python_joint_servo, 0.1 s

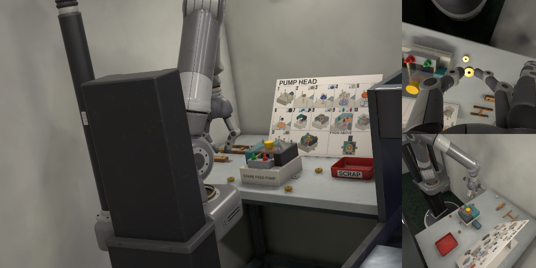R joints 30 20 53 114 -37 65 -77, 507 126 129, 0 0 -100, -2 100 0, 19, tips 0 -22 176, 30 120 162, 0 20 178, -30 120 162. Torso joints 655. Camera -987 -661 597, 84 48 -24, 46 -87 -16
arm.servo_j([0.518, 0.342, 0.921, 1.986, -0.639, 1.137, -1.337])
arm.gripper.move(0.019)
arm.move_thumb(0.000, -0.022, 0.176)
arm.move_index(0.030, 0.120, 0.162)
arm.move_middle(0.000, 0.020, 0.178)
arm.move_ring(-0.030, 0.120, 0.162)
torso.move(0.655)

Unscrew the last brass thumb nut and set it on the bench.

arm.servo_j([0.417, 0.342, 0.834, 2.011, -0.605, 1.078, -0.935])
arm.gripper.move(0.004)
arm.move_thumb(0.000, -0.011, 0.172)
arm.move_index(0.030, 0.121, 0.161)
arm.move_middle(0.000, 0.003, 0.171)
arm.move_ring(-0.030, 0.121, 0.161)
